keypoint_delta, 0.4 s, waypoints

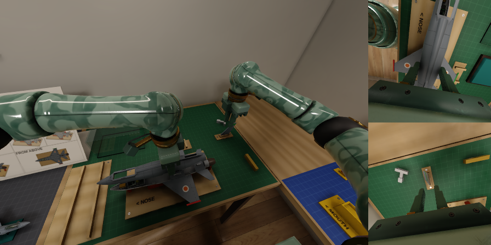R 195 385 418, -1 100 0, 28 0 -96, 24. L -46 373 212, 0 100 0, -27 0 96, 50. Base. Camera 1287, 0 68 73, 100 0 0

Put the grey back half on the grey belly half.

R499500500 L517522503504500497502500505 B500500500
